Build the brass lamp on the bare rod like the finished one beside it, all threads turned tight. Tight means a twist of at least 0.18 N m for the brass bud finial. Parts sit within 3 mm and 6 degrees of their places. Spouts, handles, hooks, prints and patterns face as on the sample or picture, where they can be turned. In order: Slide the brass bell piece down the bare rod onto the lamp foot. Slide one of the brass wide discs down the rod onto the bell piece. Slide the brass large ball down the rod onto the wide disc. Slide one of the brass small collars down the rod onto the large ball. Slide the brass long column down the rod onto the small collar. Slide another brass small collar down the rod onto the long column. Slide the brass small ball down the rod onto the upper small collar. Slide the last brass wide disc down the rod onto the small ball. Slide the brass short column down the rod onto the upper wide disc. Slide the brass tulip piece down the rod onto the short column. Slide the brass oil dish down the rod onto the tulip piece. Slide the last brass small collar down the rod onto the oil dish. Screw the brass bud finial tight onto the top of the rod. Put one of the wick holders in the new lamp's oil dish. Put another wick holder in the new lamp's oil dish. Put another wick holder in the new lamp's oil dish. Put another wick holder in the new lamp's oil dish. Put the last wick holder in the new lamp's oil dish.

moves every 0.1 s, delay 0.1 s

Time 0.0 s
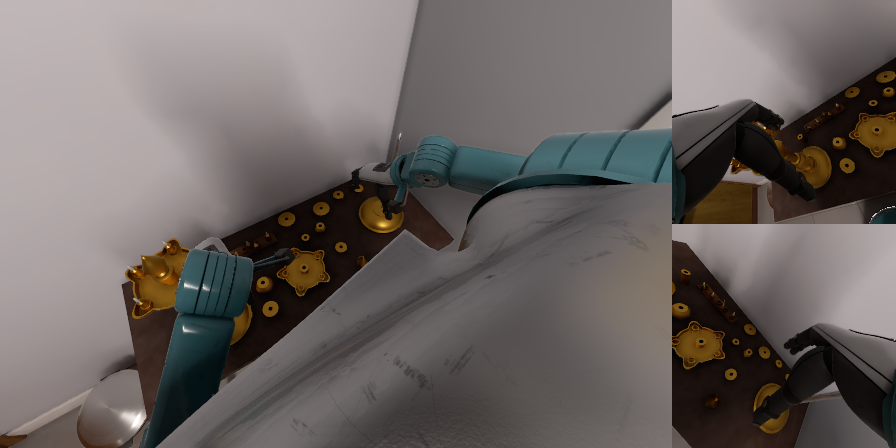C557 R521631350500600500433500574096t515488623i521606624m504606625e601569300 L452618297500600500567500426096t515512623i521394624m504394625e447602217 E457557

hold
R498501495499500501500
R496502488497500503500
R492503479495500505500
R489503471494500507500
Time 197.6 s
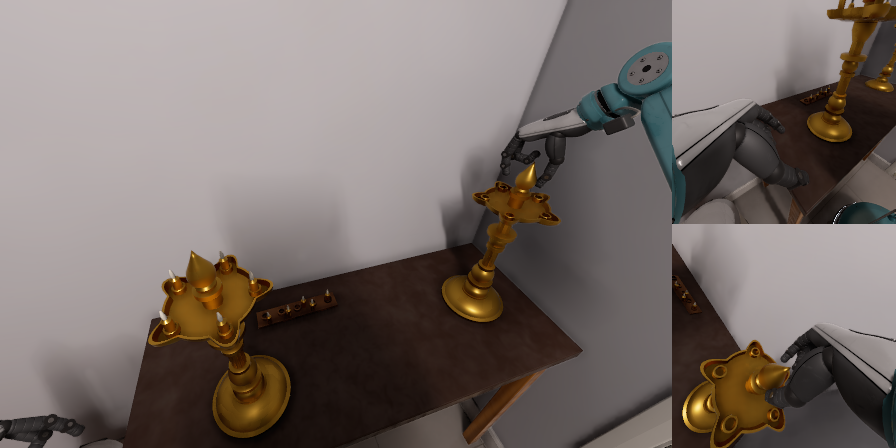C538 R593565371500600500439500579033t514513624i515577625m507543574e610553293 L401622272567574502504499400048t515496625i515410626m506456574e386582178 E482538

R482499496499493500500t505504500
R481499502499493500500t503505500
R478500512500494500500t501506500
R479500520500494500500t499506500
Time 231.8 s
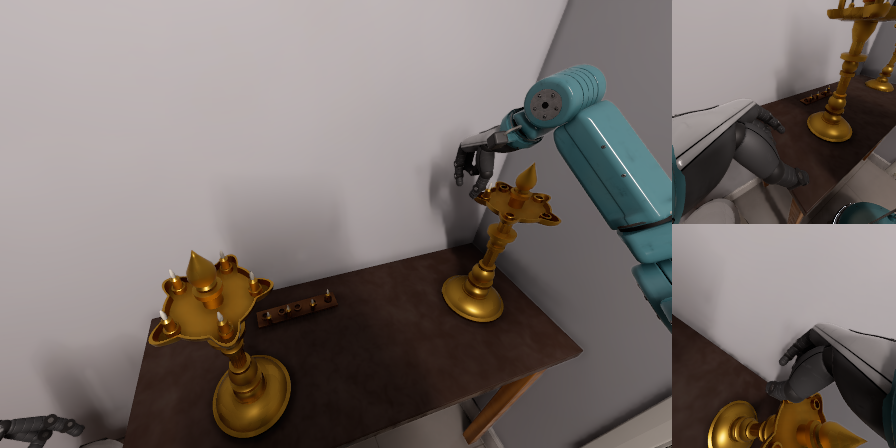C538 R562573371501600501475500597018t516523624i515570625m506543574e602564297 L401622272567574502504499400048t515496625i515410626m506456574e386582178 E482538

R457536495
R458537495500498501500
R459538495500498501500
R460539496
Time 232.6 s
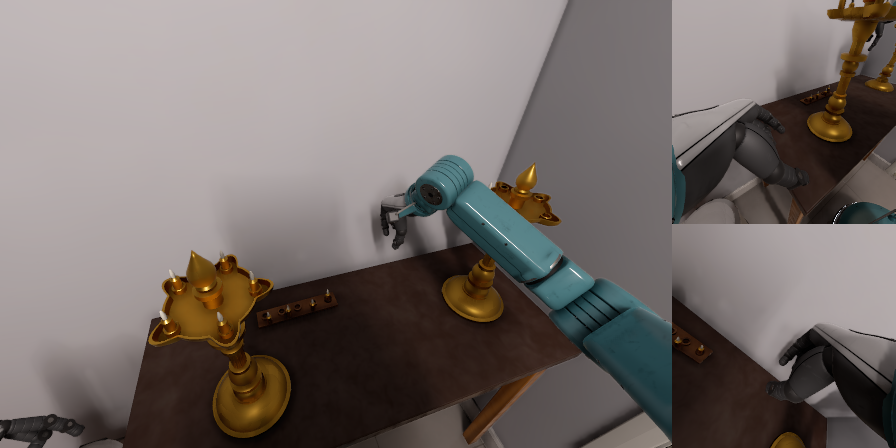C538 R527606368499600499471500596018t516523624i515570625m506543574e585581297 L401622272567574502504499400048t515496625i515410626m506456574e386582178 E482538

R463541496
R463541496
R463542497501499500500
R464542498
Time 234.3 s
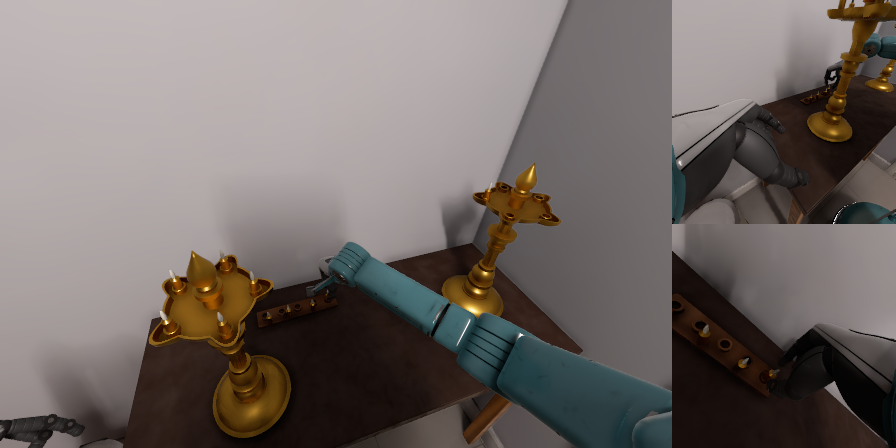C538 R495648367500600500470500595012t516527624i515566625m506543574e556594294 L401622272567574502504499400048t515496625i515410626m506456574e386582178 E482538

R500508500t499504500i500495500
Rt499504500i500494500
R500501500t500504500i501494500
Rt500504500i501494500
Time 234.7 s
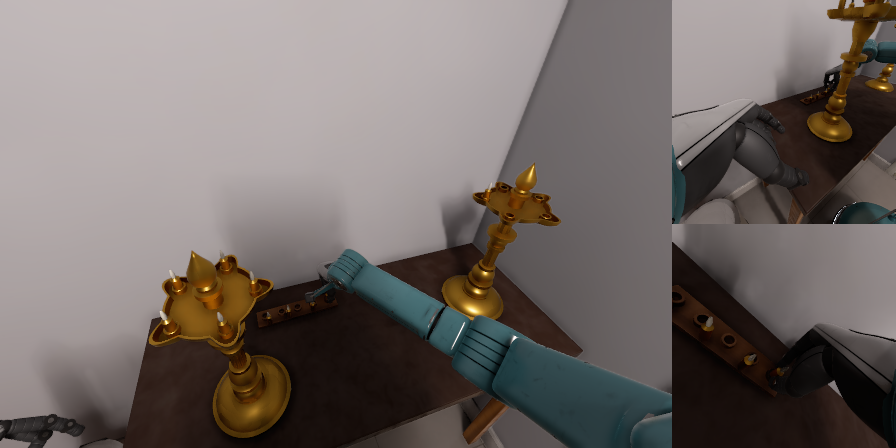C538 R495651367500600500470500595004t515532624i516560626m506543574e555594294 L401622272567574502504499400048t515496625i515410626m506456574e386582178 E482538

Rt500502500
Rt500504499i500496498
Rt501508498i501492497m500500497
Rt502511496i502490496
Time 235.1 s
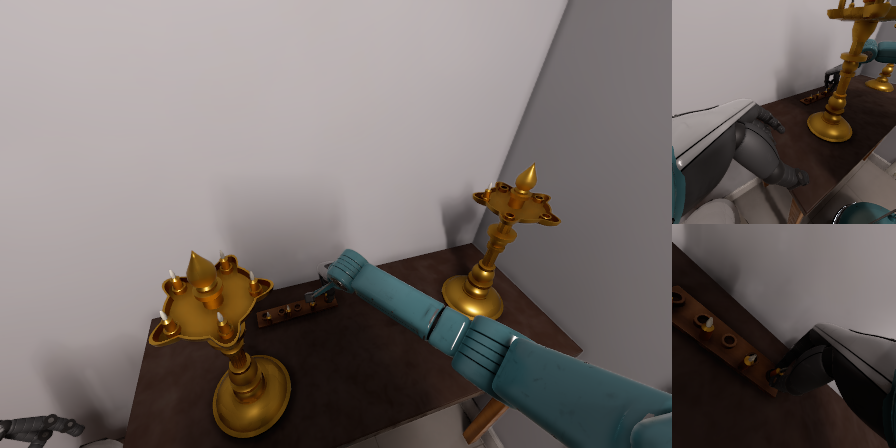C538 R495651367500600500470500595002t515533625i516557626m506543574e555594294 L401622272567574502504499400048t515496625i515410626m506456574e386582178 E482538

Rm500500497
Rt501511496i502489496m500500497
Rt501511497m500500497
Rm500500497
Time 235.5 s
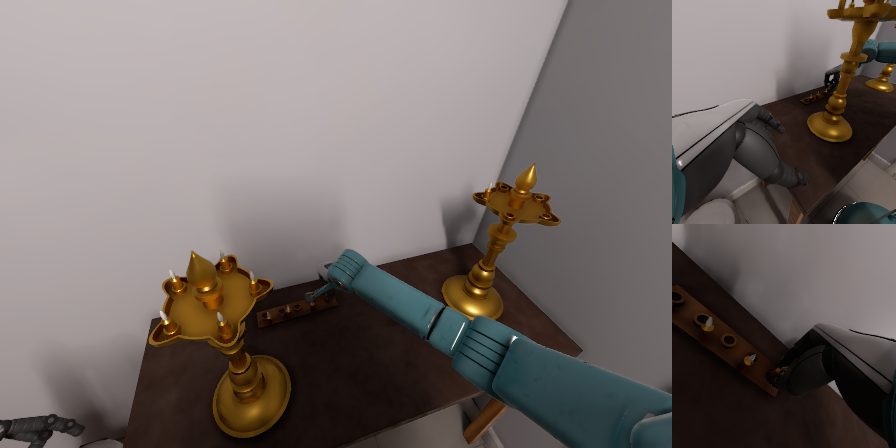C538 R495651367500600500470500595001t515534624i517557625m506544570e555594294 L401622272567574502504499400048t515496625i515410626m506456574e386582178 E482538

hold
Rm500500497
R500494500
R500488500
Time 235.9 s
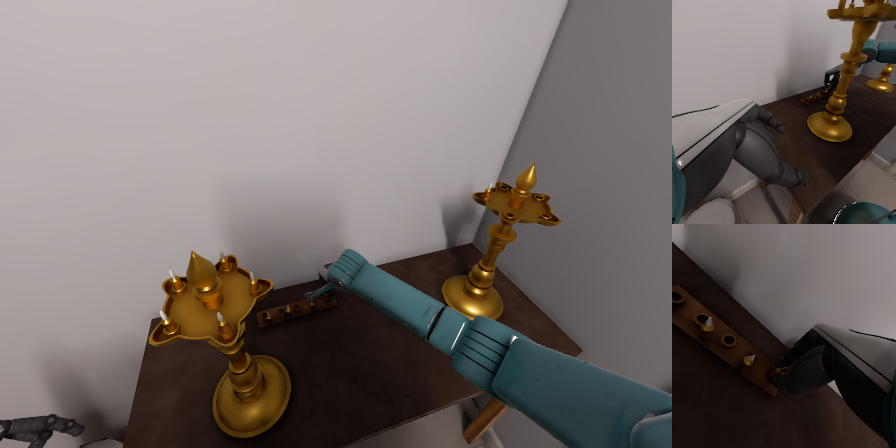C538 R495651367500600500470500595001t515534624i517557625m506544566e555594294 L401622272567574502504499400048t515496625i515410626m506456574e386582178 E482538

R503483501500501499500m500500497
R507480502
R512472503500501500500
R516464504t502511497m500501499
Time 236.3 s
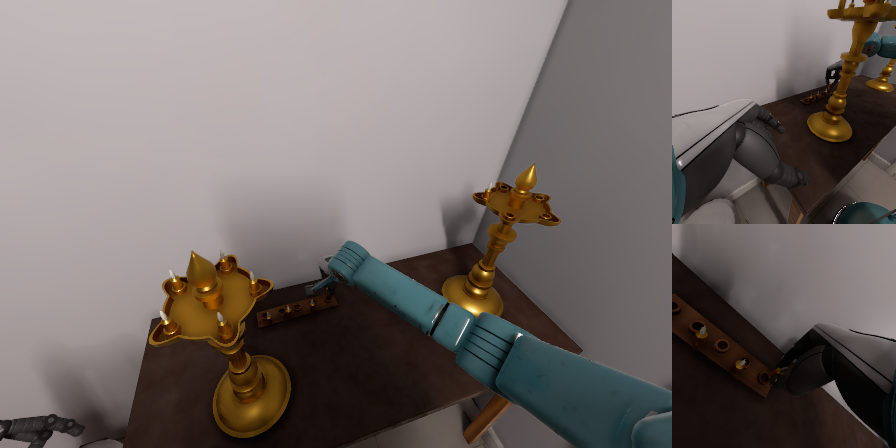C538 R497643368500600500471500596001t515534624i517557625m506544563e559593295 L401622272567574502504499400048t515496625i515410626m506456574e386582178 E482538

R521457506500501500500
R525454508499502500500e522485511
R528454510
R531456510500501500500
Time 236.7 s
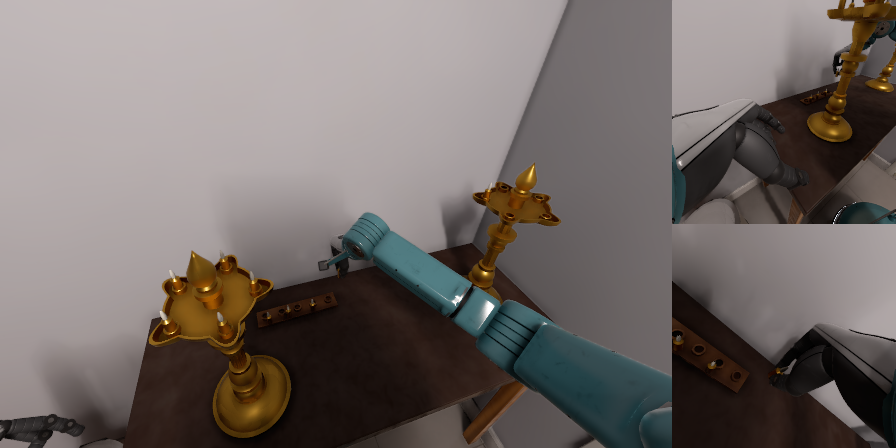C538 R506625370500600500473500596001t515534624i517557625m506545563e568587299 L401622272567574502504499400048t515496625i515410626m506456574e386582178 E482538

R532457511500501500500
R533458512500502500500
R535459513
R537461513499501500500
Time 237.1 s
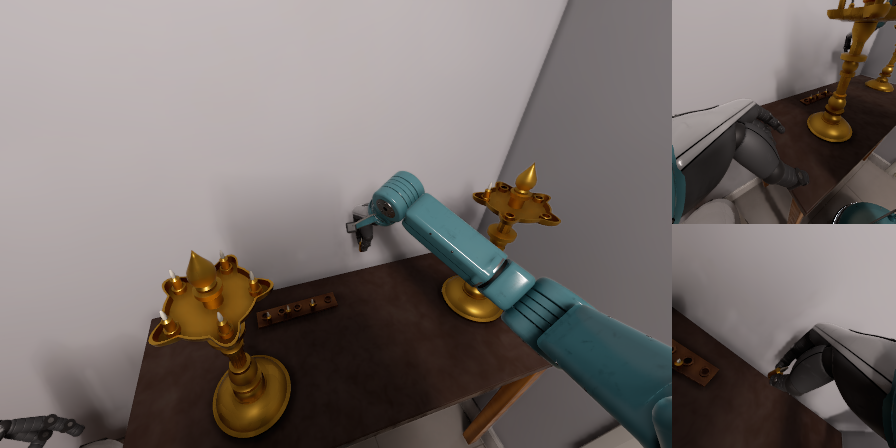C538 R520607375500600501475499597001t515534624i517557625m506545563e576580302 L401622272567574502504499400048t515496625i515410626m506456574e386582178 E482538

R538463513499502500500
R539464513
R540465513500501499500
R541466513500501499500
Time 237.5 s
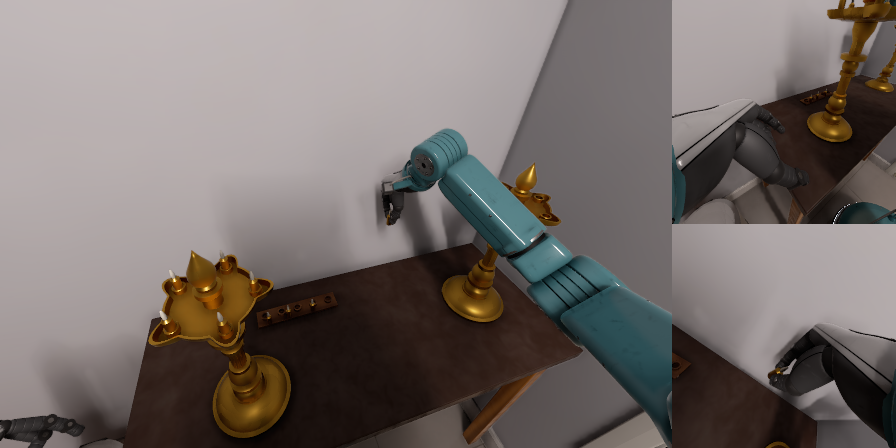C538 R536591380500600500477500597001t515534624i517557625m506545563e583571305 L401622272567574502504499400048t515496625i515410626m506456574e386582178 E482538

R543468513500502500500
R544469513
R545470513500501500500
R546472512
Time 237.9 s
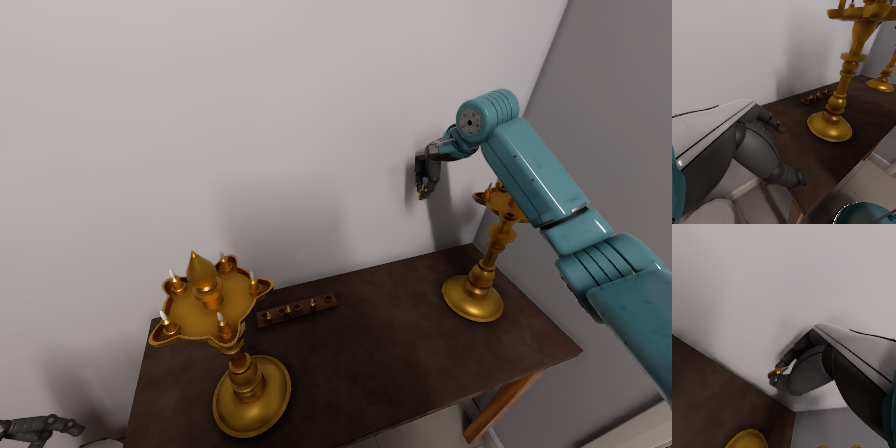C538 R555577386500600500478500598001t515534624i517557625m506545563e589562306 L401622272567574502504499400048t515496625i515410626m506456574e386582178 E482538

R547474510500501499500
R548476509501502499500
R549478507
R551481504500501500500
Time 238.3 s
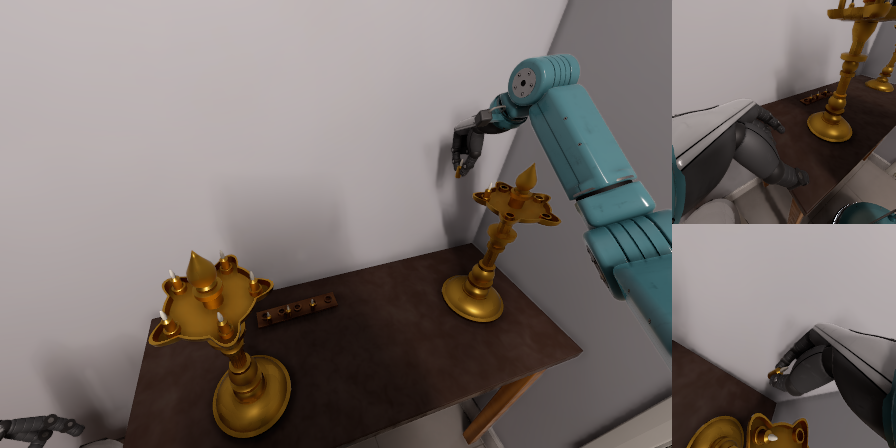C538 R575566390500600500480500598001t515534624i517557625m506545563e594554306 L401622272567574502504499400048t515496625i515410626m506456574e386582178 E482538

R552486499500501500500
R552492493
R549502484500501499500
R543510475500502500500
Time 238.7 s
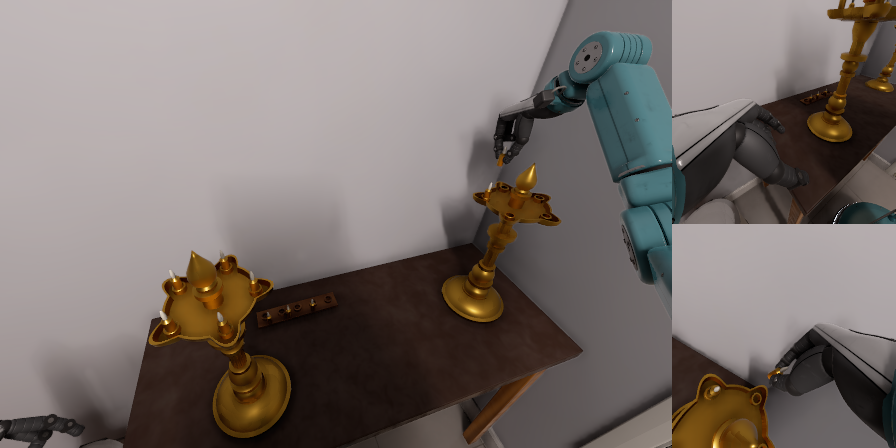C538 R597561388500600500481500598001t515534624i517557625m506545563e601549302 L401622272567574502504499400048t515496625i515410626m506456574e386582178 E482538

R532517471e534513468
R520517472500501500500e532510467
R509514478
R503510485
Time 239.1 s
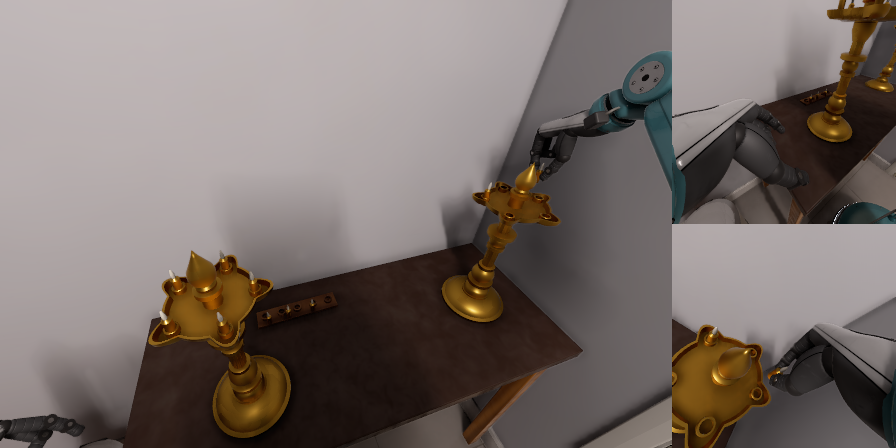C538 R609568376500600500483500599001t515534624i517557625m506545563e613554289 L401622272567574502504500400048t515496625i515410626m506456574e386582178 E482538

R501505493
hold
hold
R499501500
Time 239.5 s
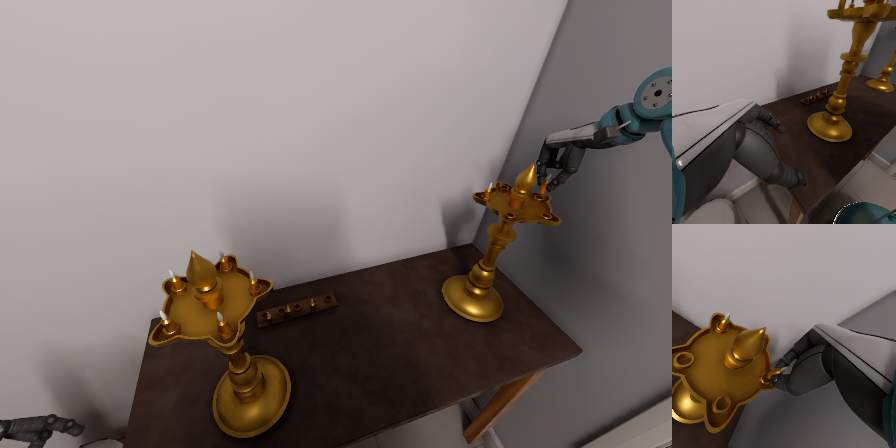C538 R609570374500600500483500599001t515534624i517557625m506545563e615554287 L401622272567574502504499400048t515496625i515410626m506456574e386582178 E482538

R500503500
R501505500
R501506500
R501506500t503511497i501490497
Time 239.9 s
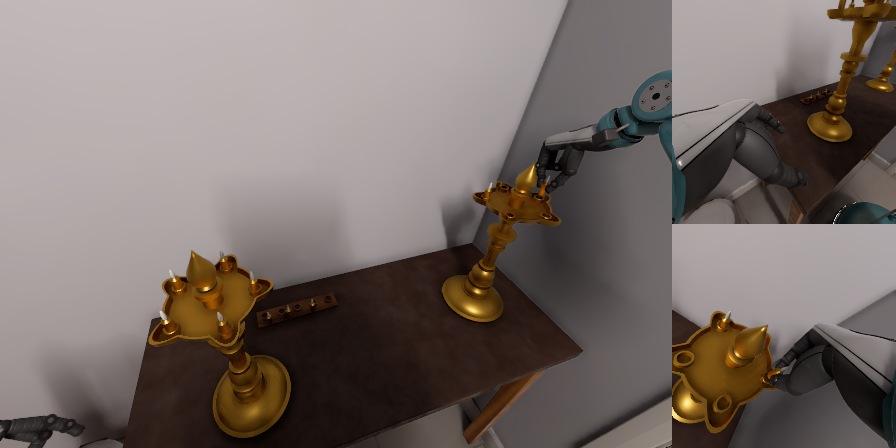C538 R609571374500600500483500599001t515534624i517557625m506545563e616555286 L401622272567574502504499400048t515496625i515410626m506456574e386582178 E482538

R500506500
R500506500
R500506500
R500504500
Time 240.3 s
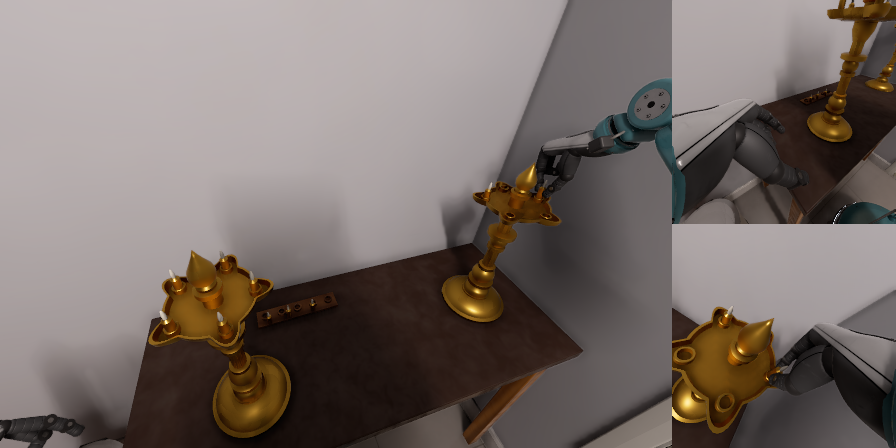C538 R609574374500600500483500599001t517535624i516557626m506545563e616555285 L401622272567574502504499400048t515496625i515410626m506456574e386582178 E482538

R500502500
hold
hold
Rt500506498i501493498
Rt500501500i500499500
